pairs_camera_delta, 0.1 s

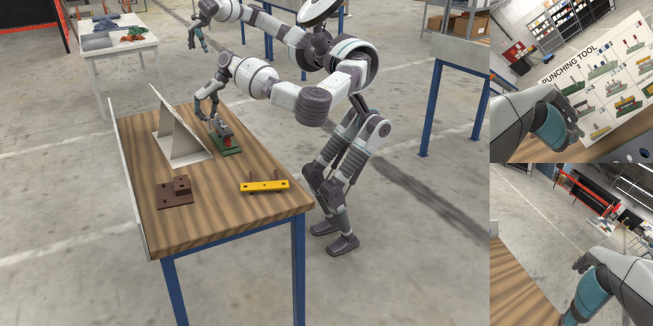R -255 -635 2163, 8 86 51, -64 -35 69, 119, tips 21 -14 152, 30 130 154, 6 130 155. L -160 -207 1719, 7 85 52, 93 -25 27, 12, tips 22 -42 152, 35 -75 154, 9 -75 154. Base. Camera 894, -8 -85 -52

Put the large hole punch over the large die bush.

R: position x=+0 y=+0 z=+0 rotation rx=-0.1 ry=+0.0 rz=+0.0 thumb thumb_x=+0 thumb_y=+0 thumb_z=+0 index index_x=+0 index_y=+0 index_z=+0 middle middle_x=+0 middle_y=+0 middle_z=+0 | L: position x=+7 y=-34 z=+39 rotation rx=+0.0 ry=+0.3 rz=-0.4 grip=-12 thumb thumb_x=+3 thumb_y=-29 thumb_z=-11 index index_x=-3 index_y=+15 index_z=-6 middle middle_x=-1 middle_y=+15 middle_z=-7 | base forward=+0 left=+0 turn_left=+0.0
